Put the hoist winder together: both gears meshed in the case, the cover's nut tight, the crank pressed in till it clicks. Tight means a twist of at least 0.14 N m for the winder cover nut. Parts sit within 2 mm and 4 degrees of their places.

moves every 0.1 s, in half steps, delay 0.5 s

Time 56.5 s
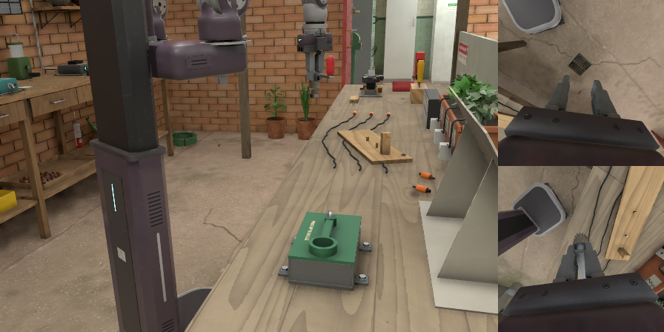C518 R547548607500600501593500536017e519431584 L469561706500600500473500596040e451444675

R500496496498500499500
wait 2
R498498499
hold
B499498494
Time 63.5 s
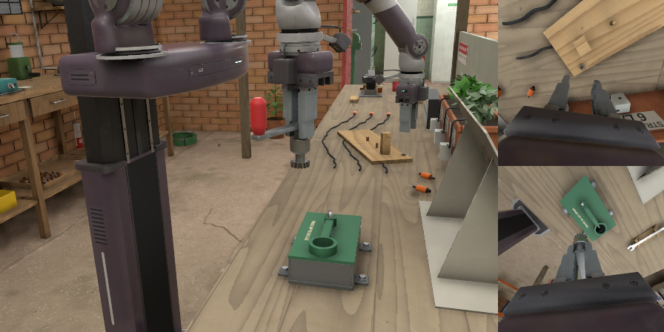C518 R519548433500600500571500430017e487431449 L610583579500600501560500580040e559479569

L494526505
L490542507497502500500
L491552508499504499500
L491552505
L494544503500502500500
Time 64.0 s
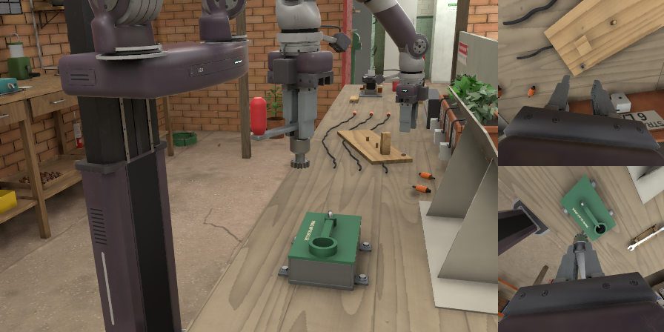C518 R519548433500600500571500430017e487431449 L610583578500600501560500580040e559479569

L497534500
L499530499
L499520499
L497510500
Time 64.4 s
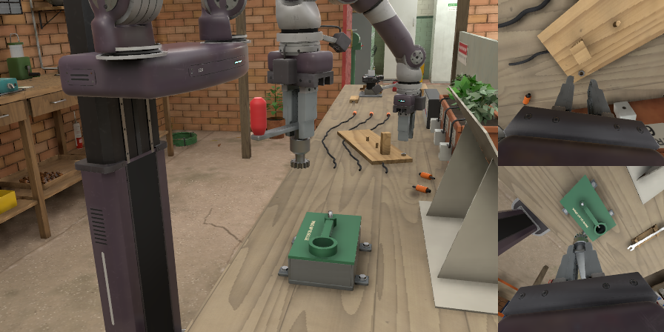C518 R519548433500600500571500430017e487431449 L609592580500600500561500579027e560486571

L496504498
hold
hold
L497498500500500500473
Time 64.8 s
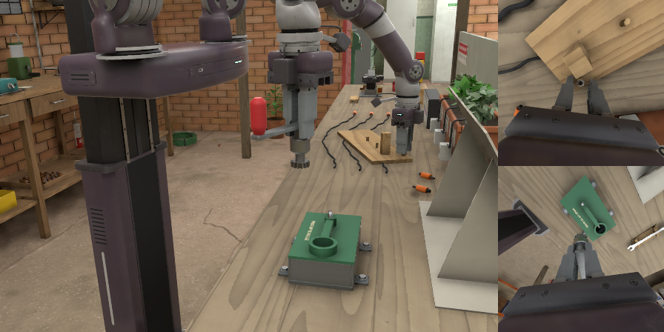C518 R519548433500600500571500430017e487431449 L609601580499600500562501579027e560495571

hold
hold
L499498499
R492496497500502500500 L499494499
